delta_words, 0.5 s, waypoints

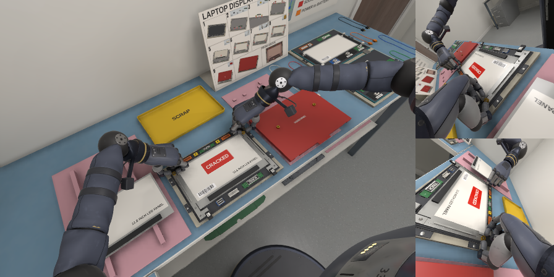R 93 632 470, -5 100 -2, -95 -5 -31, 5, tips 18 33 107, 18 61 108, 7 44 73, -10 40 64, -22 40 57. L -140 631 315, 6 100 2, -97 6 -24, 5, tips 17 -33 106, 18 -62 108, 7 -43 73, -10 -41 65, -22 -40 58. Base. Camera 634, -4 82 58, 100 5 0

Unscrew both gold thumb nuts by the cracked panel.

R right 1 down 1 near 2 cw 38 open 1t500499500i500500500m500500501r500500501l501499502 L right 2 down 3 near 2 cw 39t500500501i500500500m500500500r500500500l501501502 B500500500
